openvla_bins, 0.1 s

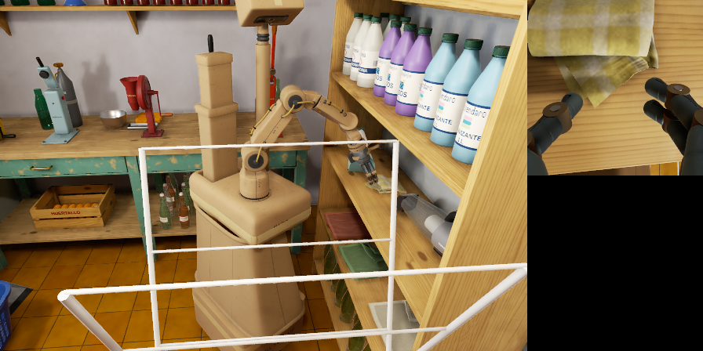R 385 6 1275, 44 82 37, 8 38 -92, 46, tips 0 -32 121, 10 29 124, -10 28 123. Camera 1453, 0 -88 -48

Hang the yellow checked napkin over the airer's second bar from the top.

131 129 131 129 126 134 108 128 128 128 128 128 128 128 128 128
